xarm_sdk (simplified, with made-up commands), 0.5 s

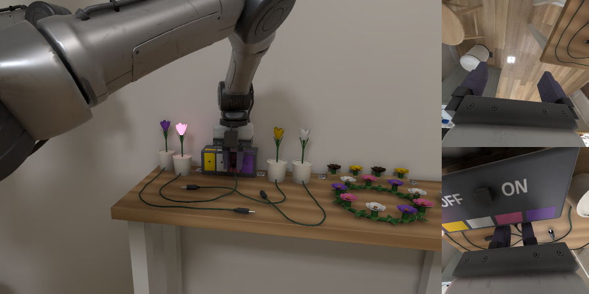R 570 -411 48, 0 0 -100, -1 -100 0, 22. L 447 -38 210, 0 0 -100, 0 -100 0, 94. Base. Camera -182 -515 310, 95 17 -28, 18 -98 0
right.set_servo_cartesian([570.1, -411.2, 47.8, -180.0, 0.0, -0.5])
right.set_gripper_position(198)
left.set_servo_cartesian([447.1, -38.3, 210.4, 180.0, 0.0, 0.0])
left.set_gripper_position(850)
base.move(0.0, 0.0, 0.0)

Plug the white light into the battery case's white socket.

right.set_servo_cartesian([552.1, -422.8, 81.5, -180.0, 0.0, 3.6])
base.move(0.1, 0.0, 0.0)
